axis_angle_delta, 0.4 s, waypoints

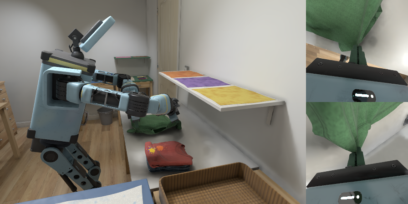R 659 -131 86, 52 36 -77, 5 89 45, 2. L 386 -108 85, 15 24 -96, -7 -97 -25, 2. Base. Camera 189 -1118 598, 28 90 -33, 95 -30 -1

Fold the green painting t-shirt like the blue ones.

right position: 0.0 -0.8 -2.8; rotation: 0.66 0.67 0.34 3.0; gripper: 0.0
left position: -0.1 -0.7 -2.9; rotation: 0.95 -0.32 -0.01 1.3; gripper: 0.4
base: 0.0 0.0 0.0
